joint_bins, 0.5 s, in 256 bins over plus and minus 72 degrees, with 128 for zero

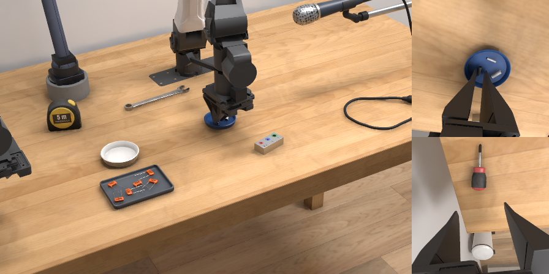R joints 1 30 69 86 91 2, 400 -297 113, -8 -3 -100, 1 100 -3, 75. L joints 13 13 114 53 90 15, 319 228 20, 0 0 -100, -4 100 0, 13. Camera 1432 -433 819, -73 41 -55, 51 86 -3

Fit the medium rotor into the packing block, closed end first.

128 128 128 128 128 128 255 128 129 129 127 128 128 34
